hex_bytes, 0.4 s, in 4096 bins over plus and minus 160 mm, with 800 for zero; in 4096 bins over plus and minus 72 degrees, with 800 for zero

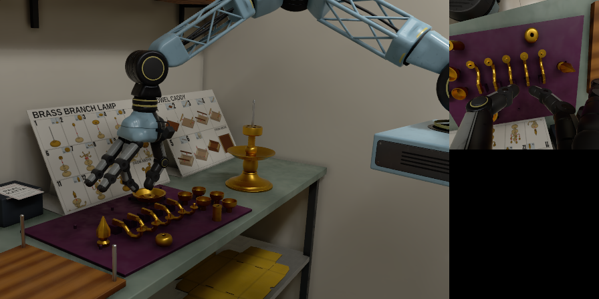R -186 351 1119, -3 100 -5, -71 -5 -70, 18, tips 0 -22 176, 30 125 157, 0 19 178, -30 123 159. Camera 476, 1 23 97, 100 -5 0

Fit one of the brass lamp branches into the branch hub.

86EA889B57FC8056F4E13800800800800800800800800800800800800
